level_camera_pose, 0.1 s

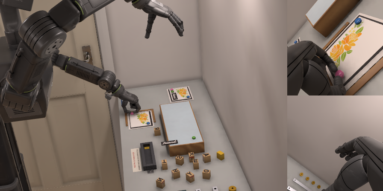R 5 514 1369, 0 100 0, 100 0 7, 81, tips 13 -10 103, 18 89 104, 3 90 105, -11 90 102, -24 88 86. L -171 1105 1933, 0 100 0, -100 0 4, 4, tips 15 -26 90, 15 -48 92, 5 -37 55, -8 -36 49, -18 -34 44. Base. Camera 1114, -5 46 88, 99 11 0
R501629592500600500600500507081t500500500i500500500m500500500r500500500l500500500 L457776733500600500400500504004t500500500i500500500m500500500r500500500l500500500 B500500500

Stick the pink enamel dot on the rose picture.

R501628592500600500600500507081 L457777733500600500400500504000t501495498i501504498m500500501l501500501
